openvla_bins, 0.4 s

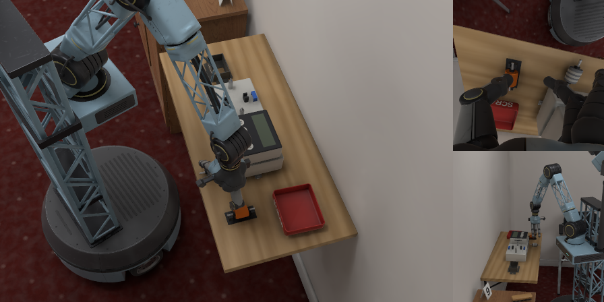R 3 129 1510, -3 54 84, -43 -77 47, 62, tips 0 -44 176, 30 124 157, 0 42 178, -30 124 157. Camera 2230, 3 -54 -84

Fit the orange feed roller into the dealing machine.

151 149 130 129 128 127 105 128 128 128 128 128 128 128 128 128 128 128 128
